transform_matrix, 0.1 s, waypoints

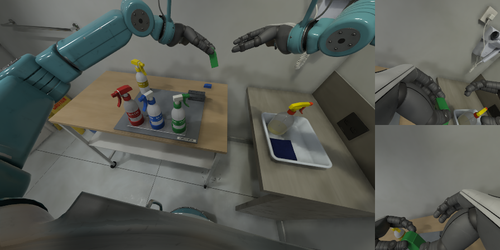R 574 -50 1249, 7 91 -41, 98 -13 -12, 52, tips 15 14 125, 21 80 125, 4 81 126. L 578 31 1231, -6 -91 -42, -97 -5 24, 20, tips 16 -28 124, 22 -62 125, 4 -63 125. Base. Camera 128 15 1398, 61 12 -78, 20 -98 0
right matrix: 0.160 0.985 0.068 0.574 0.401 -0.128 0.907 -0.050 0.902 -0.118 -0.415 1.249; gripper: 0.052; thumb: 0.015 0.014 0.125; index: 0.021 0.080 0.125; middle: 0.004 0.081 0.126
left matrix: 0.238 -0.969 -0.060 0.578 -0.419 -0.047 -0.907 0.031 0.876 0.241 -0.417 1.231; gripper: 0.020; thumb: 0.016 -0.028 0.124; index: 0.022 -0.062 0.125; middle: 0.004 -0.063 0.125
base: 0.000 0.000 0.000

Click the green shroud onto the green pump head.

right matrix: 0.160 0.985 0.069 0.574 0.402 -0.129 0.906 -0.051 0.901 -0.118 -0.417 1.249; thumb: 0.015 0.013 0.125; middle: 0.004 0.081 0.125
left matrix: 0.198 -0.979 -0.057 0.582 -0.235 0.009 -0.972 0.019 0.952 0.206 -0.229 1.241; gripper: 0.006; thumb: 0.016 -0.044 0.119; index: 0.021 -0.050 0.121; middle: 0.005 -0.056 0.123
